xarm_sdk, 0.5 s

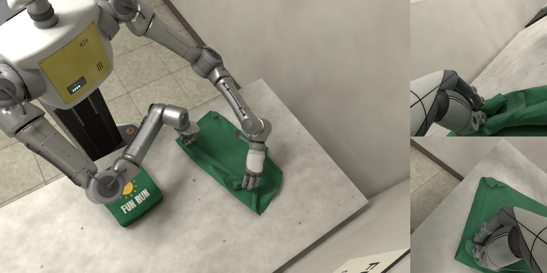R 431 133 31, -15 -33 -93, 38 85 -37, 0, tips 20 56 130, 25 65 137, 5 58 134, -11 54 132. L 761 127 35, 20 -37 -91, -42 80 -42, 0, tips 19 -50 132, 27 -63 136, 7 -61 135, -11 -54 132. Base. Camera 817 -301 1165, -25 39 -89, 81 58 3
right.set_servo_cartesian([430.5, 133.2, 30.7, -158.6, 0.2, 155.9])
right.set_gripper_position(0)
right.move_thumb(19.8, 55.9, 129.5)
right.move_index(25.2, 65.1, 136.9)
right.move_middle(4.8, 58.2, 134.0)
right.move_ring(-11.1, 54.1, 131.5)
left.set_servo_cartesian([760.7, 127.4, 34.8, -155.3, 0.2, -152.0])
left.set_gripper_position(0)
left.move_thumb(18.7, -50.2, 131.7)
left.move_index(27.4, -62.8, 136.4)
left.move_middle(6.8, -60.7, 135.2)
left.move_ring(-10.9, -54.1, 131.6)
base.move(0.0, 0.0, 0.0)

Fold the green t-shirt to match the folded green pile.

right.set_servo_cartesian([430.9, 133.7, 29.2, -158.1, -0.1, 155.9])
right.move_thumb(22.8, 80.7, 113.6)
right.move_index(20.7, 36.3, 123.6)
right.move_middle(5.5, 48.8, 129.0)
left.set_servo_cartesian([760.8, 128.4, 33.2, -155.0, 0.2, -152.3])
left.move_thumb(22.6, -81.7, 113.4)
left.move_index(20.6, -37.2, 123.8)
left.move_middle(6.1, -49.1, 129.4)
left.move_ring(-10.9, -54.0, 131.5)
